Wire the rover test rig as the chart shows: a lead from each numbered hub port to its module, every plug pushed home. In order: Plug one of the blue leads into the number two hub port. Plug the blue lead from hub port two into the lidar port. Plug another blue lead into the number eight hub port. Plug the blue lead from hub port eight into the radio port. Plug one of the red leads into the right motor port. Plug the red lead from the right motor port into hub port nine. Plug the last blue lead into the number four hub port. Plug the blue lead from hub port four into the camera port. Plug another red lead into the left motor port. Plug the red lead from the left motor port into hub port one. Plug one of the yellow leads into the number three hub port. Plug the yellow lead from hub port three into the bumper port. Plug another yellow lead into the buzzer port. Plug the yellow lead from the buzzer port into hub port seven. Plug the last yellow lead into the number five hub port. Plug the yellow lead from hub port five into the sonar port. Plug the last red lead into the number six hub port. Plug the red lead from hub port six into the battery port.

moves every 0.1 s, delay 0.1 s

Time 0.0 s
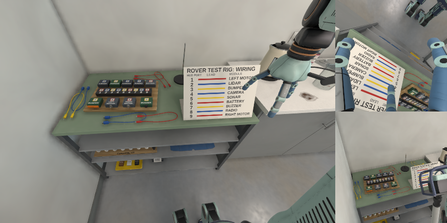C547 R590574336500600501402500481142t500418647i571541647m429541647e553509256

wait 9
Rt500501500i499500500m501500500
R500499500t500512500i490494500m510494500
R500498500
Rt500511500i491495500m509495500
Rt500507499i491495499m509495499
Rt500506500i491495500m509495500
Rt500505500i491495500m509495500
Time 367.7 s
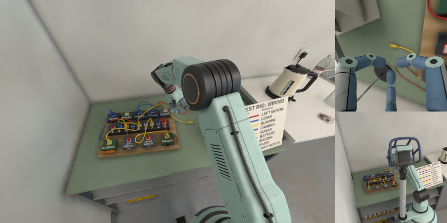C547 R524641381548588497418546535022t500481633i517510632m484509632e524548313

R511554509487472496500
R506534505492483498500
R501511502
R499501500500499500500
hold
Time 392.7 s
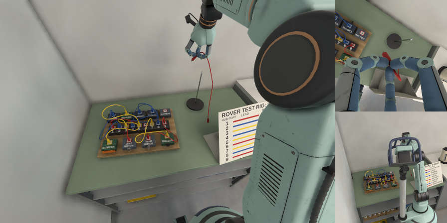C547 R533569395501592539598491519005t500486637i508502632m491502632e545518285

R473554485492495490500
R466547480494494490500
R460545478494493490500
R457541478494494491500
R455539479495494492500
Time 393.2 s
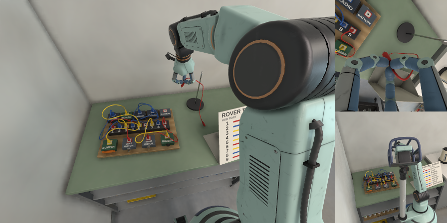C547 R517597385516595527591475532005t500486637i508502632m491502632e535521288

R453539479496493492500
R452538480497493492500
R451537485498493493500t500503498
R450538490499493493500
R451539494500493493500
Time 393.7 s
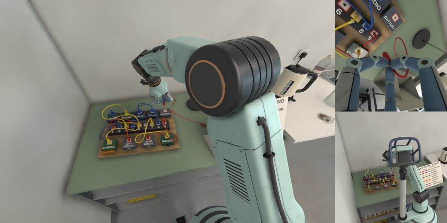C547 R493616375527593525583465544005t500486637i508502632m491503632e522527292

R450541496501492494500t500503498
R451542497502492495500
R457541498503493495500
R474536499
R491529500
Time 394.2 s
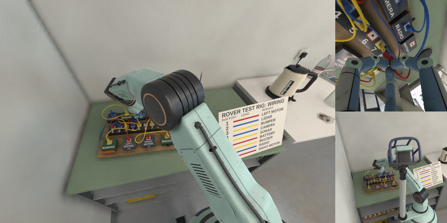C547 R467638372535589531571454553005t500487636i508502632m491503632e501546298

R500520500
R501515500
R500508500500499500500
hold
hold
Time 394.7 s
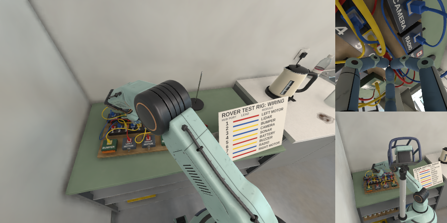C547 R465649372535588532570453554005t500487635i508502633m491503632e498551300

hold
hold
hold
Rt500498502
Rt500497502
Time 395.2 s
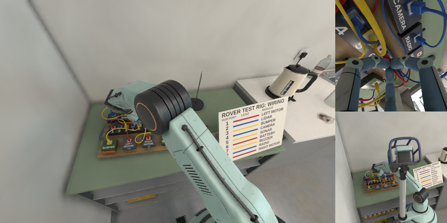C547 R465649372534588532570453554003t500489634i508502632m491503632e498551300

Rt500496503
R501502500501500499500t500495502
R501506499502500497500
R501508499502500497500t500495501
R500506499
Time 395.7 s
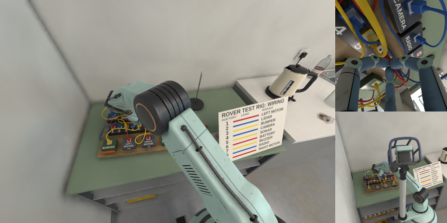C547 R465650372536587533569451553005t500486635i508502632m491502632e497552300

R500504500t500503500
R500505500
R500505500
R500505500t500506498
R500505500t500507496i493498495m506498496
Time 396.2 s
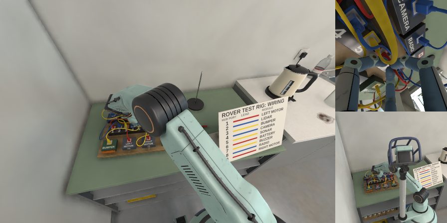C547 R465653372537586534568450553006t500485637i508503632m491503632e496554300

Rt500507496
hold
hold
hold
R501502501497500504500
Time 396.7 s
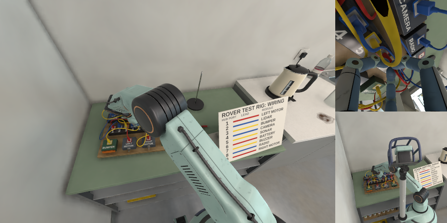C547 R465654372537587534569450553005t500488635i508504633m491505632e496554300

R501502501493500508500
R502502500491500510500
R502503500492500510500
R500505500495500506500
R500507500t500494504i495498497
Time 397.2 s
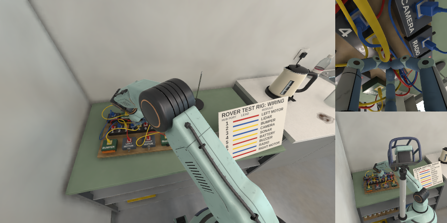C547 R465654372525594524574465558003t500491634i508503632m491503632e501551302

R500509500t500491504m505498497
R500511500
R501512500m505499498
R501513501t500491504i495500498
Rt500491505
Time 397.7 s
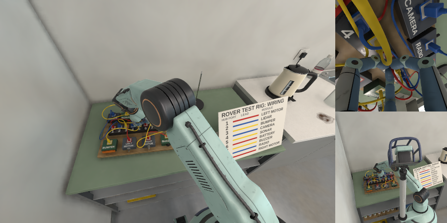C547 R464656372523594523575467558004t500488633i508502631m491502631e500552303

hold
hold
R501504500t500494501i507507502m493507502
R501499500t500488501i513511502m488510502
R500498501i514512502m487511502
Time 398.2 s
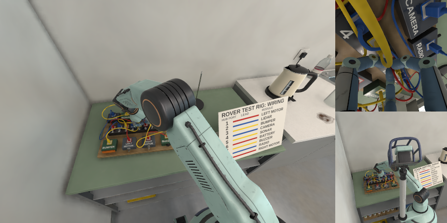C547 R465656371524595522575468558011t500483634i510505632m489505632e501552303

R500496500t500496499i508506501
R500497500i501500500m495504500
R500495500t500501500m498501500
R499489499t500501500
R497482497m500499500
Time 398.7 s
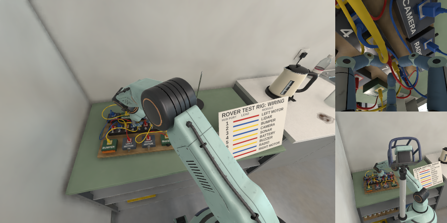C547 R465653371524594523575467558031t500478633i519511633m478514633e501550302

R494473495m501498500
R492469494m503498500
R494479495m503498500
hold
hold
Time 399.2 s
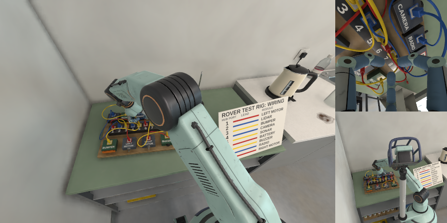C547 R462642369524595523575468558028t500478633i519511633m481511633e502546299

hold
R500500500
hold
hold
R501507501
R502514502
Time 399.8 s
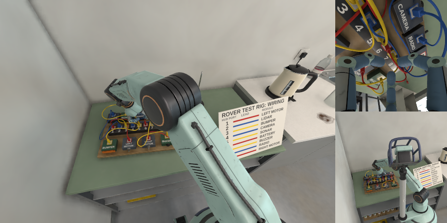C547 R462642369524595523575467558028t500478633i519511633m481511633e502546299

R503517502
R503516502
R502516502500500501500
R502516502
R503516502
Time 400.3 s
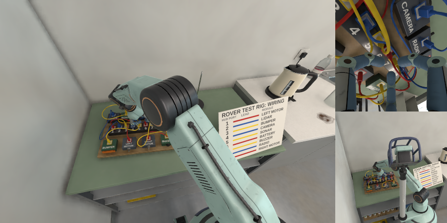C547 R463651370523595522575468558028t500478633i519511633m481511633e501550301

R503515502
R502510501
hold
hold
Rm501499500
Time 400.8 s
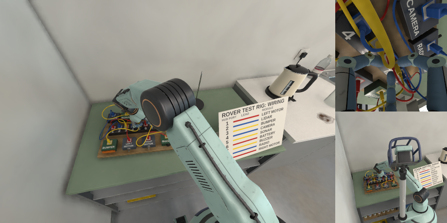C547 R464656371523595522575468558028t500478633i519511633m481511633e501552303

Rt500504500i496497500m505497500
hold
Rt500504500i496498500
Rt500504500i495498500m505497500
Rt500504500i495498500m505497500
Rt500504500i496497500
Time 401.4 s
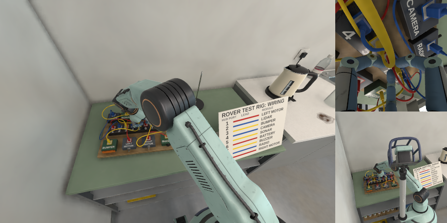C547 R464656371523595522575468558016t500484633i514508633m487508633e501552302

Rt500504500i496497500m505497500
Rt500504500i496497500m505497500
Rt500505500i495498500m501500500
Rt500505500i499500500
Rt500505500m499501499
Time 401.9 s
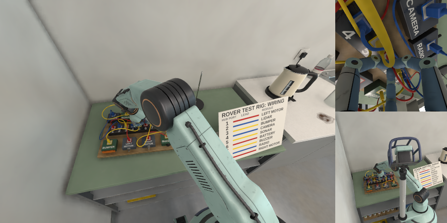C547 R464656371523595522575468558005t500490633i509505634m490505634e501552302

Rt500505500
Rt500505500i500500499
Rt500500499i498499498m502499498
Rt500502498i494496496m506497496
Rt500503497i491495495m509495495
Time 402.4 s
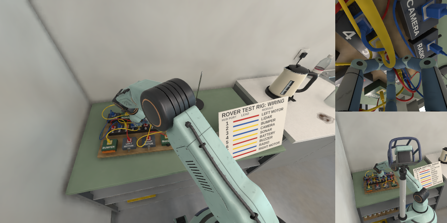C547 R464656371523595522575468558003t500495632i510506633m490506633e501552303

Rt500505497i491495494m509495494
Ri491495494
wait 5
R500502500
R500504501
R501506501
R501508501
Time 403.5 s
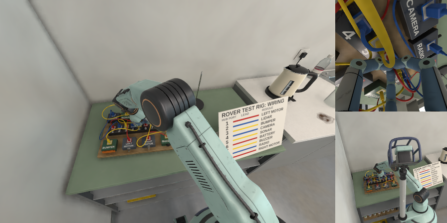C547 R464656371523595523575468558002t500495632i509505633m490506633e501552303

R501510501
R502511501
hold
hold
R502505501t500503499
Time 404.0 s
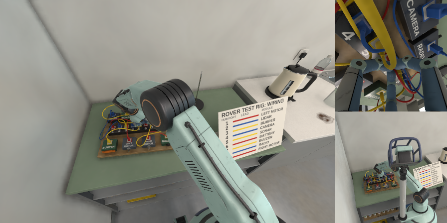C547 R464657372523595523575468558002t500496630i509506632m490507632e500552303

R502500501t500498500i495496497m505497497
R502499501t500489502i503501499m497501499
R501499501t500484502i509505500m492505500
R500497501t500485502i510507500m491506501
R500495500
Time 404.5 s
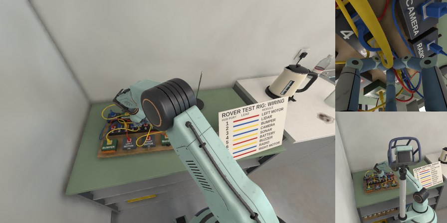C547 R465656371523595522575468558015t500484632i513507632m486508632e501552303

R499489499i503502501
R497482497
R494473495
R492469494
R494480495
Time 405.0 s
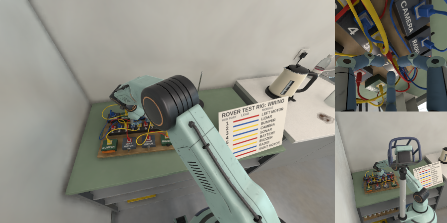C547 R463646370523595523575468558028t500478633i519511633m481511633e502546299

R497492498
hold
hold
R501501500
R497498499t500501499i499499499m501500499
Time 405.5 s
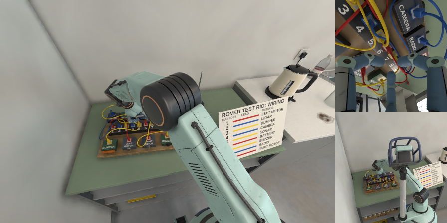C547 R462643369523595522575468558028t500478633i518511633m481511633e502546299

R481483491t500504498i496498498m504498498
R469467483499498499500t500501500i499500500m501500500
R488456487496488497500t500502499i497499498m502498499
R517450496491477494500t500503499i495497498m504497498
R536452502488473493500t500501500i499499500m501499500
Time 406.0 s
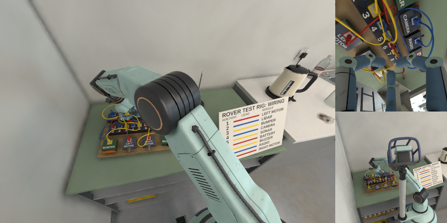C547 R456627364523595522565468569023t500480632i516510632m483510632e501543294

R543458505487471493500t500502499i497498499m503499499
R548473509487470492500t500499501i503502502m498501502
R554488513486471491500t500499501
R557500516486472491500
R559506517486472492500
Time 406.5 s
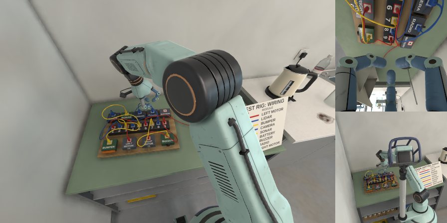C547 R485612369528595512508485599021t500481632i516509632m484509632e517531294

R559512517487473492500
R557516516487473492500
R555520515487473492500
R554523513487473493500
R552529511485472493500
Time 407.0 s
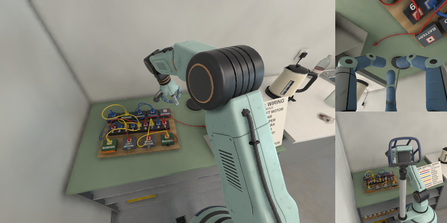C547 R513620377536593506462509592022t500481632i516510633m484509633e525532299

R549534508484471492500
R544540503484470493500
R539544499483469493500
R536547496482469493500
R533548495482469494500
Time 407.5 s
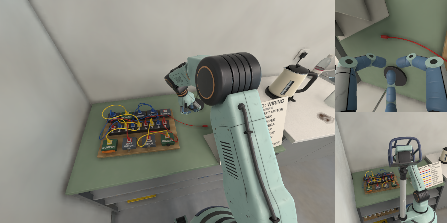C547 R539641380546589501423540550022t500481632i516510633m484509633e531538308

R532549493482469495500
R528545493483472495500
R517527496490482497500
R505508499497494499500
hold
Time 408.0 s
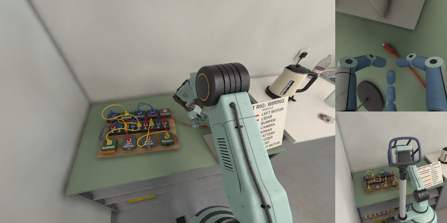C547 R553661377553585500415553499022t500481632i516510633m484509633e534547316

hold
R506508500
R512517499501499500500
R515520500
R514519500
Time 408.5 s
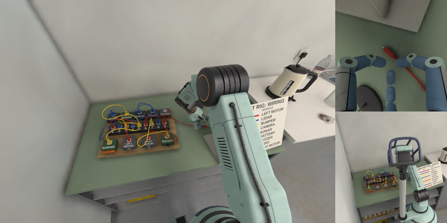C547 R557667377553585501415553499022t500481632i516510633m484509633e536550318

R510516500
R506513500
R502510500
R500507500
hold
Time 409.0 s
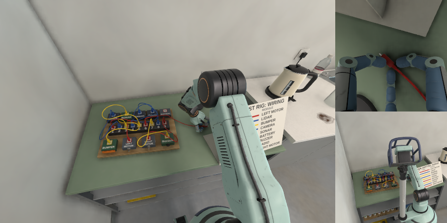C547 R560674377553585501415553499022t500481632i516509632m484509633e537554321

R500502500m500501500
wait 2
R500503500t500505500i496499500m504499500
hold
Rt500505500i496499501
Rt500499500i496499500m504498500
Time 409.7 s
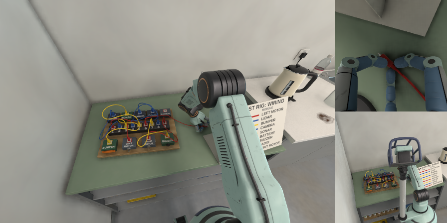C547 R560674377553585501415553499016t500484633i514507632m486507632e537554321

Ri496498500m504498500
Ri496498500m504498500
Ri496498500m504498500
Ri496499500m500501500
Ri500501500m501501500
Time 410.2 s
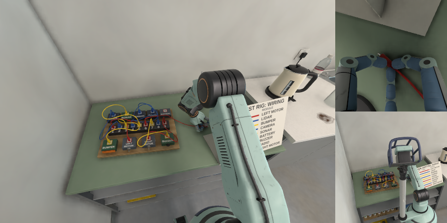C547 R560674377553585501415553499010t500482632i509504633m490505633e537554321

Rt500503499i496499497m504498497
R501498500m505498497
R501494500t500504499i495498497
R500489500t500503499m505498497
R500484500t500503499i494498497m506498497
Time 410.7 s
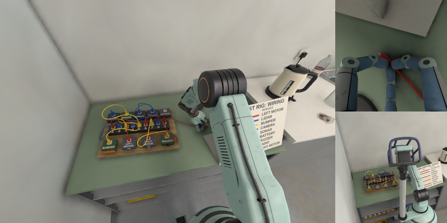C547 R560672377553585501415553499007t500485631i509504632m491504632e537553320

R500475500t500503499i493497496m507497496
R500469500i492497495m508497495
R500478500t500503498i491496494m509496494
hold
R500500500t500503499
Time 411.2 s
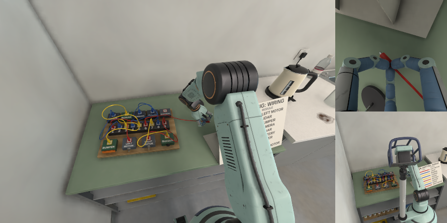C547 R560661377553585501415553499005t500488630i509503632m491503632e538546316

hold
hold
hold
Rt500498506m510498495
Ri492498496m508498496
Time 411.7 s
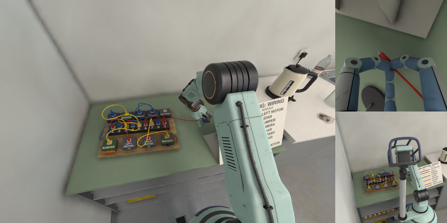C547 R560661377553585501415553499003t500490630i509502632m491502632e538546316

Rt500499505
Rt500497506i492498495
Rt500495506
Rt500492506
hold
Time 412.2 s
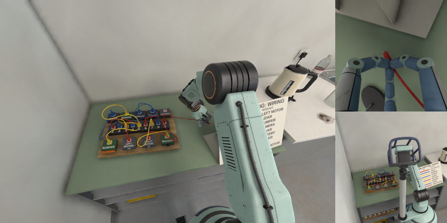C547 R560661377553585501415553499004t500488636i508502633m491501633e538546316

hold
Rt500502499
hold
hold
R485481506500500507500t500502498
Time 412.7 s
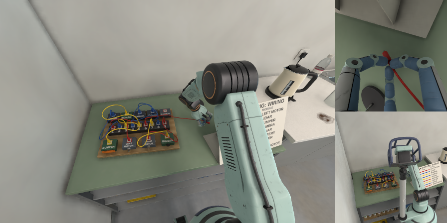C547 R560661377553585501415553499006t500485638i508501633m492501633e538546316

R470462512500500513500
R464454514500500516500
R464455514500499517500
R466456515500499516500
R466457516500499516500
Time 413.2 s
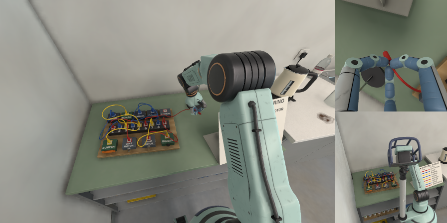C547 R541638384528596502404528498005t500485637i508501633m492501633e538536308

R465458517501498516500
R463458518502498516500
R462460518502498517500
R460467519501497519500
R458487519500496521500
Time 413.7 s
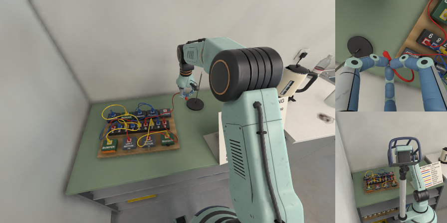C547 R522618393501600505400501495005t500485637i508501633m492501633e538535307

R457510519498496522500
R461531516497496521500
R468545512496496519500
R473551508496497517500
R476552506497498515500
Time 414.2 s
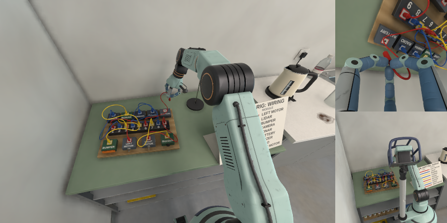C547 R498633401463593498408463489005t500486637i508501633m492501633e537552320

R486542503499499509500
R496531501
R500522500500500501500
R500515500
R500509500
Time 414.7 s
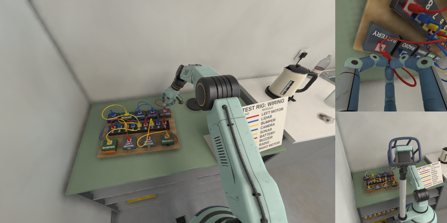C547 R495649402456589496411455489005t500486637i508501633m492501633e537561325

hold
hold
hold
R508477505500513499500
R515455509500527498500
R512457506500534498500
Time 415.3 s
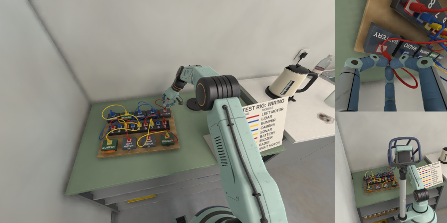C547 R496646403456590499410456496005t500486637i508501633m492501633e538558323

R504475502500536498500
R492502497499536498500
R483523493498533499500
R487530494499520499500
R496526498500506499500
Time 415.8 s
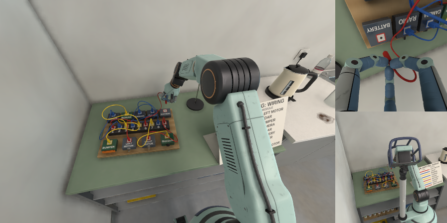C547 R496639404467591524426459553005t500486637i508501633m492501633e535543313

R500521500500501500500
R500516500
R500508500
hold
R500500500
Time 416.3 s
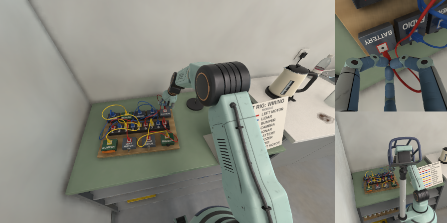C547 R495649403469591526429459557005t500486637i508501633m492501633e533546315

hold
hold
R500503499
R500506499
R500506499
R500504500
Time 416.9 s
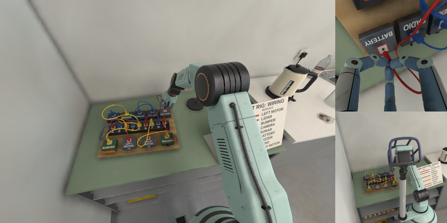C547 R495650403469591526429459557005t500486637i508501633m492501633e533547315

R500504500
R500505500
R500506500
R500505500
R500504500
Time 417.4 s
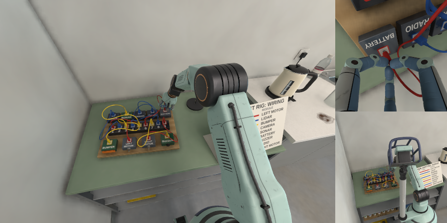C547 R495653403469591526429459557005t500486637i508502633m491501633e533548316

hold
hold
R500506500499500499500
R500508500497500498500
R500509500497500497500
R500511500497500496500t500502499i495499498
